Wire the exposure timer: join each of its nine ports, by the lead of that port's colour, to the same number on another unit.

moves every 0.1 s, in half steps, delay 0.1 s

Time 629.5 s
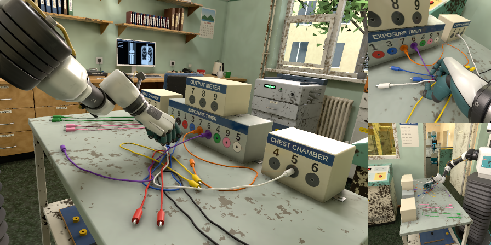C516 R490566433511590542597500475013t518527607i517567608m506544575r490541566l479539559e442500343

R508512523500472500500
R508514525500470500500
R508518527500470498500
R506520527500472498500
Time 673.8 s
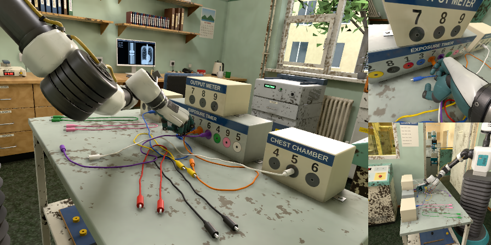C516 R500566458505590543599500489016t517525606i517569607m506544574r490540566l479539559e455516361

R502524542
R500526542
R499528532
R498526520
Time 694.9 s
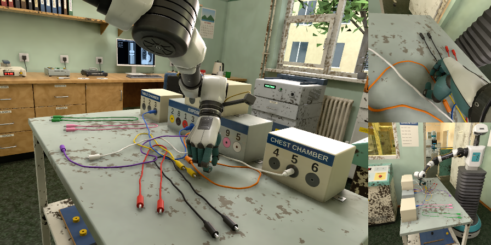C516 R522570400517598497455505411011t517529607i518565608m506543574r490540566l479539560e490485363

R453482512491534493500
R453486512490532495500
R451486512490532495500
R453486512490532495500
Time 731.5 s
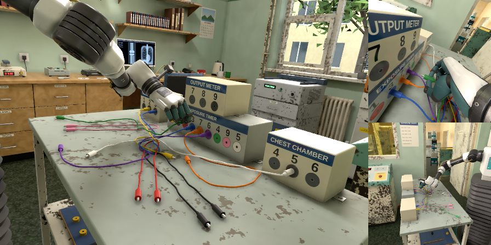C516 R504555445544590505559476423001t519536606i518558608m507545563r490543556l478542551e448494387

Rt501522486i505477482 B467470501
B467469501
B466469501
B465469501
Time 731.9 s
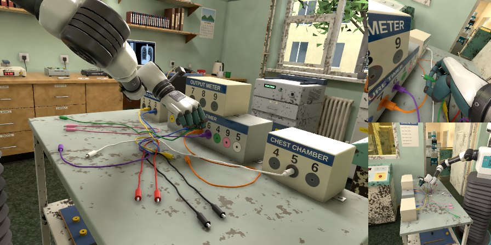C516 R516555429544590505559476423001t519536606i519558608m507545563r490543556l478542551e459494373

B465469501
R496494500 B466469501
B467470501
B468471501
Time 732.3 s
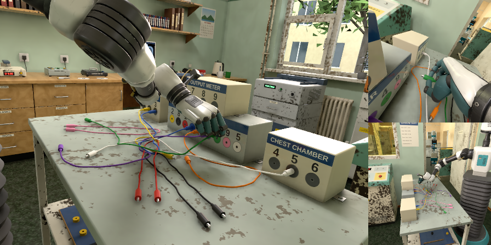C516 R528555415544590505559476423001t519536606i519557608m507545563r490543556l478542551e471494358

B469472501
B471474501
B474477501
B476479501
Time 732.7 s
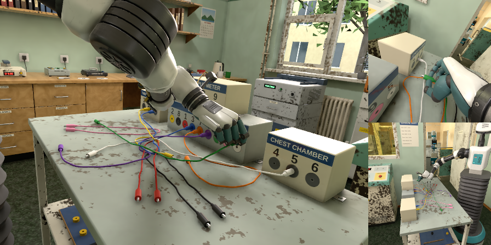C516 R538555401544590506559476423001t519536606i519557608m507545563r490543556l478542551e481494344

B479481501
B482483500
B485486500
B488489500
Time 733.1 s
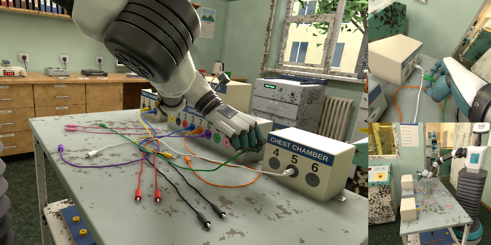C516 R545555392544590506560476423001t519536606i519557608m507545563r490543556l478542551e489494335

B492493501
B495496500
hold
hold
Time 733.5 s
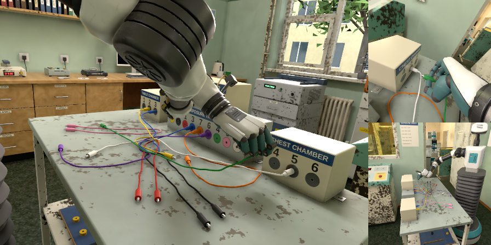C516 R549555388544590506560476423001t519536606i519557608m507545563r490543556l478542551e492494331

hold
hold
hold
hold
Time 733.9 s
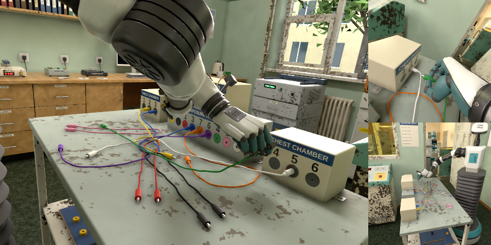C516 R548555388544590506560476423001t519536606i519557608m507545563r490543556l478542551e492494331

hold
hold
hold
R505510508
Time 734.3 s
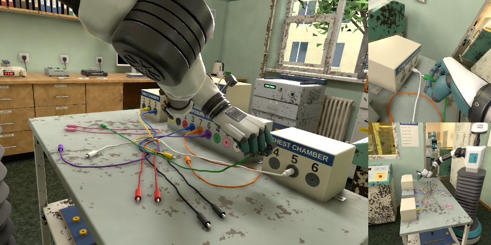C516 R548555388544590506560476423001t519536606i519557608m507545563r490543556l478542551e492494331

R515524515
R524544522
R530550527500500498500
R524548524
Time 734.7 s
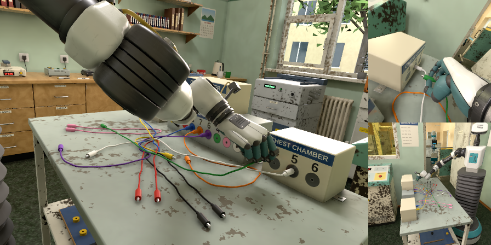C516 R552561391543590505559476423001t519536606i519557608m507545563r490543556l478542551e485506334

R517534517
R507516509
hold
hold
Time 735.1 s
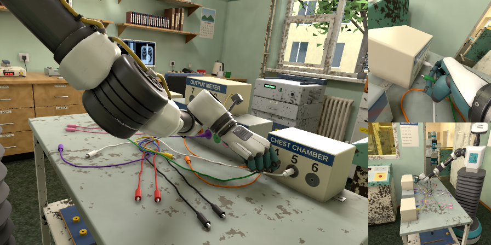C516 R556568394544590505559476423001t519536606i519557608m507545563r490543556l478542551e478516343

hold
hold
hold
hold
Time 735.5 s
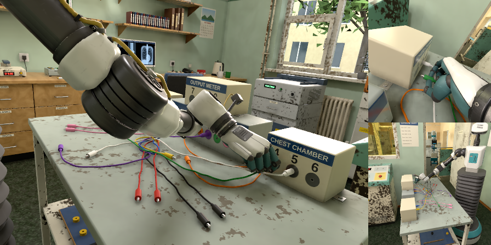C516 R556568394544590505559476423001t519536606i519557608m507545563r490543556l478542551e478516343

R504494502
R512494503
R516492505t501521487i505477481
R514494505
R509494507
